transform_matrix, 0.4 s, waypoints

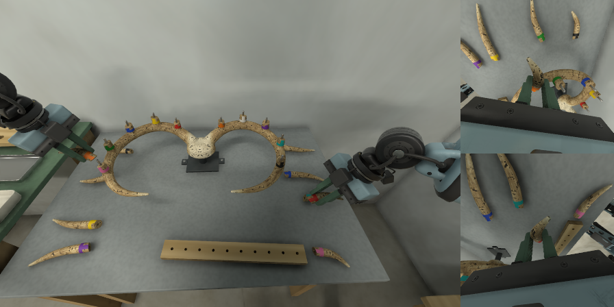R 463 -237 100, 2 43 -90, -96 -25 -14, 19. L 540 383 188, 17 -21 -96, 90 -36 24, 19. Base. Head 0 46. Camera 200 0 536, 70 0 -72, 0 -100 0
right matrix: 0.287 -0.958 0.018 0.463 -0.865 -0.251 0.435 -0.237 -0.412 -0.140 -0.900 0.100; gripper: 0.019
left matrix: 0.393 0.903 0.171 0.540 0.910 -0.356 -0.212 0.383 -0.131 0.239 -0.962 0.188; gripper: 0.019
base: 0.000 0.000 0.000
head: -0.002 0.798

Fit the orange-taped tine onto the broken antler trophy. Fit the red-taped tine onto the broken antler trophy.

right matrix: 0.440 -0.889 0.124 0.473 -0.893 -0.419 0.164 -0.255 -0.094 -0.183 -0.979 0.143; gripper: 0.001
left matrix: 0.585 0.723 0.368 0.583 0.770 -0.637 0.026 0.267 0.253 0.268 -0.930 0.236; gripper: 0.001
